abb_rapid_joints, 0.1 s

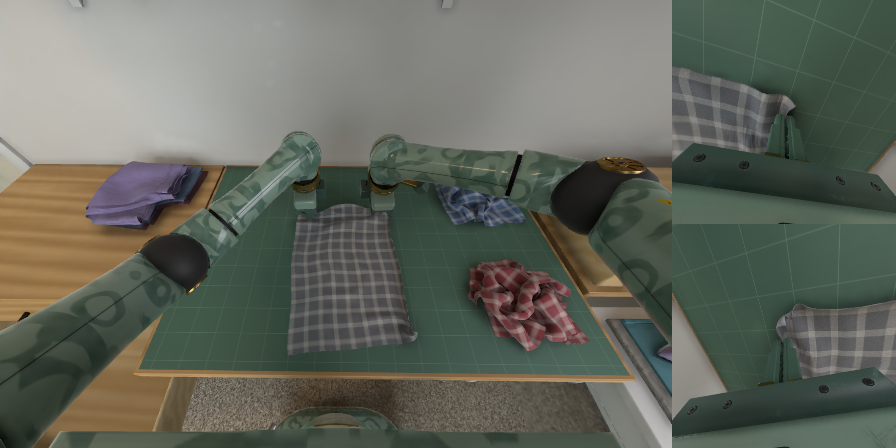R joints 87 20 -98 76 89 -78 -8, 608 -99 833, 30 2 -96, -95 -5 -30, 2. L joints 62 3 -47 62 73 -116 -10, 596 71 819, 11 0 -99, 99 5 11, 2. Torso joints 295. Base. Head 0 52. Camera 159 0 1324, 62 0 -78, 0 -100 0
T_ROB_R: MoveAbsJ [86.7,19.9,-97.5,75.5,88.5,-78.5,-8.2], vmax, fine, tool0;
T_ROB_R: g_MoveTo 1.8;
T_ROB_L: MoveAbsJ [61.6,3.3,-47.2,62.0,72.6,-116.2,-10.1], vmax, fine, tool0;
T_ROB_L: g_MoveTo 2.0;
Set_torso [295.5];
Set_base [0.0,0.0,0.0];
Set_head [0.1,51.6];

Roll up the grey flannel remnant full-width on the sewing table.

T_ROB_R: MoveAbsJ [86.8,21.0,-97.9,78.2,86.2,-77.9,-6.1], vmax, fine, tool0;
T_ROB_R: g_MoveTo 3.7;
T_ROB_L: MoveAbsJ [58.6,6.4,-48.9,72.0,68.0,-114.5,-6.8], vmax, fine, tool0;
T_ROB_L: g_MoveTo 3.5;
Set_base [0.1,0.1,0.0];
Set_head [0.1,51.7];
